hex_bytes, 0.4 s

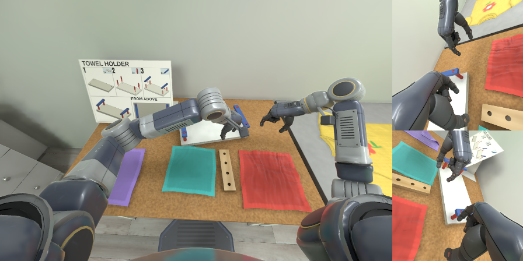R 327 437 362, 0 100 1, -90 0 44, 42, tips 15 8 124, 15 86 125, 6 43 74, -10 40 66, -21 39 60. L 137 436 328, 0 100 1, -78 0 -62, 31, tips 15 -15 125, 15 -78 125, 6 -43 73, -10 -40 65, -21 -39 58. Base. Head 0 52. Camera 1374, 0 79 62, 100 0 0

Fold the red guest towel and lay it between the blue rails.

91F5B4807803809B798D3800800800800800800800800800800800800800800800B7E67F8747FC80A4EF8E48018148008027DE801800800800800800800800800800800800800800800
